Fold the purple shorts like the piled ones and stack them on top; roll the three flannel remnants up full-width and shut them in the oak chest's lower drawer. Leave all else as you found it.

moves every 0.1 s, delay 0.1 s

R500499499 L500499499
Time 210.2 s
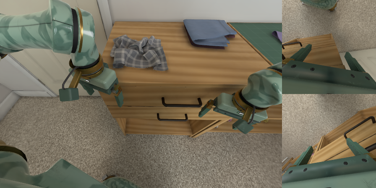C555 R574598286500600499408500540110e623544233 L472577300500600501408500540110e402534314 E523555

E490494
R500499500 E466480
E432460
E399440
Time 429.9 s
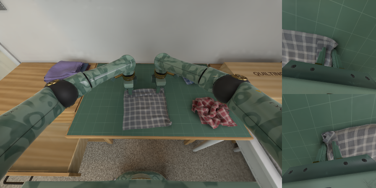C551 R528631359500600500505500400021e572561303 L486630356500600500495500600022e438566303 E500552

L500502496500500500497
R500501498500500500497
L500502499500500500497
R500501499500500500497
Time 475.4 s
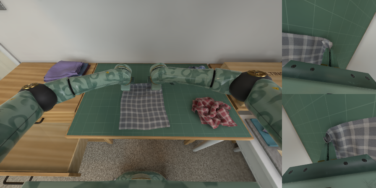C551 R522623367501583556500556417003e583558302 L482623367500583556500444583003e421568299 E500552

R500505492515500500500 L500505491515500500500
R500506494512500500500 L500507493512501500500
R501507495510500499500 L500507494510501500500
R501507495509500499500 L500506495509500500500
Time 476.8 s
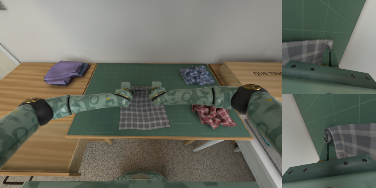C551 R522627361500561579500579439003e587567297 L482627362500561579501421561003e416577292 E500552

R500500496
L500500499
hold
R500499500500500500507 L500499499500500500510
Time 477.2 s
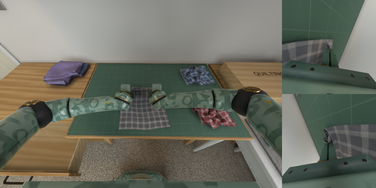C551 R522628359500559581499581441003e588569296 L482627360500559581501419559003e415579291 E500552

R500498500 L500498500500500500508
R500496499 L500499498499500500497
R500494494 L500495494
R500491489498500500500 L500491489498500500500
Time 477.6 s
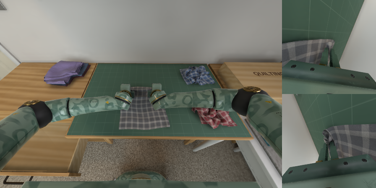C551 R522627359500559581500581441009e588568296 L482627360500559581501419559008e415578291 E500552

R500491486 L500490486498500500500
R500491488497500500506 L500491488497500500507e495495501
R500494495491500500500 L499493495491500500500
R500495503485500499505 L500495503485500500512
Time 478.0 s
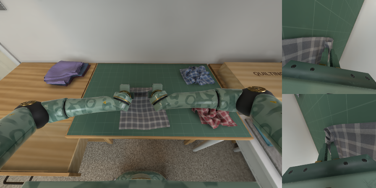C551 R522624354500562579499579438015e590568296 L482623355501561579500421561008e413578291 E500552

R500495506483500500500 L500496507483500500500
R499496506482500500505 L500496507483500500505
R499495506482500500500 L500495506482500501500
R499494506482500500505 L500494506482500501505
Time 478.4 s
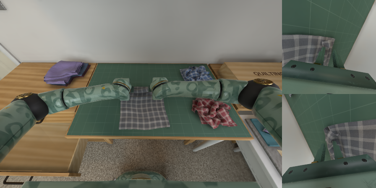C551 R522622356500578563500563422025e589561299 L482622357501578563501437578025e415572295 E500552

R500494506482500501500 L500494506482499500500
R500495505482500501505 L500495505482499500505
R500494505483500500500 L500495505483500500500
R500495504484500500500 L500494505484500500500
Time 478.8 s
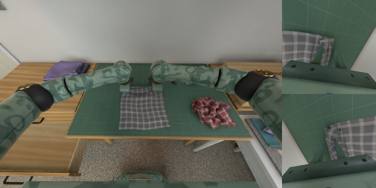C551 R522620359500591541500541409035e585556302 L482620359500591541500459591035e420566300 E500552

R500496502489500500500e489492505 L500495503489500500500
R500498500
hold
hold
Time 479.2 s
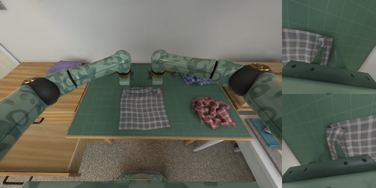C551 R522619360500597525500525403035e580553304 L482618361500597525501475597035e425563302 E500552

hold
R499505504493500500497 L500505504493500500497
R499510508486500500500 L501510509486500500500
R498512510482500500497 L502511512483500500497
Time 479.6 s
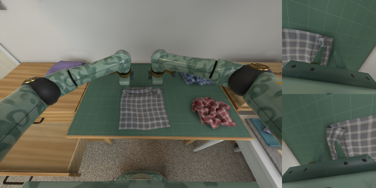C551 R522619361500598522500522402032e578553305 L482619361500598522501478598032e427562303 E500552

R498512509484500501500 L502511510484500500500
R499513504490500501497 L501512505490500500497
R500514500 L500514501
R501515500500501499500 L499516500
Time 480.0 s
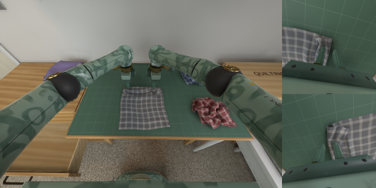C551 R521625364499600500500500400026e562556305 L483624365500600500501500600026e443561304 E500552

R501515500 L500515500
R500510500 L500510500
hold
R500500500500500500497 L499500499500499500497
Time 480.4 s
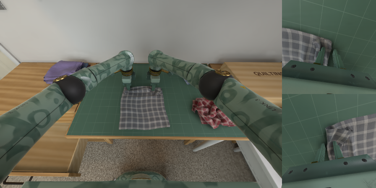C551 R521630364500600500499500400026e559559304 L483630365500600500501500600026e446563304 E500552

hold
L500500500500500500500
L500500500
hold
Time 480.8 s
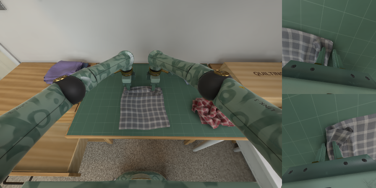C551 R521631364500600499499499400023e559559305 L483630365500600500500500600023e446563304 E500552

hold
R500500498501500500497 L500500499500500500497
R500500497501500500496 L500500497500500500496
R501500496500500500497 L500500496
